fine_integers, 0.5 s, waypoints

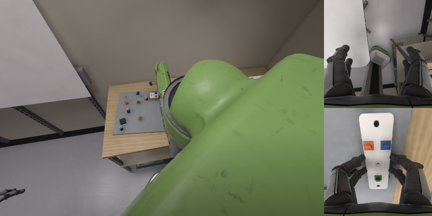R 443 -603 35, 0 0 -100, 62 -79 0, 52, tips 18 -35 146, 18 33 146, -18 33 146, -18 -35 146. L 515 321 202, 0 0 -100, 52 -85 0, 126, tips 18 74 147, 18 -74 147, -18 -74 147, -18 74 147. Base. Head -56 55. Camera 74 -62 782, 32 -47 -82, -83 -56 0
44317,-60315,3510,-29702,-10233,-5,5210,1794,-3466,14616,1842,3345,14611,-1842,3343,14595,-1842,-3470,14611,51513,32149,20167,30244,8464,50,12610,1842,7400,14657,1842,-7407,14654,-1842,-7407,14654,-1842,7408,14654,0,0,0,-9783,9606

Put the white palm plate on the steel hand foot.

36889,-61299,7562,-30196,-8857,-26,3744,1798,-1776,14248,1842,708,13843,-1842,706,13849,-1842,-886,13952,51484,32182,20177,30243,8463,52,12610,1842,7401,14657,1842,-7410,14652,-1842,-7410,14652,-1842,7410,14653,12,1,3,-9775,9604
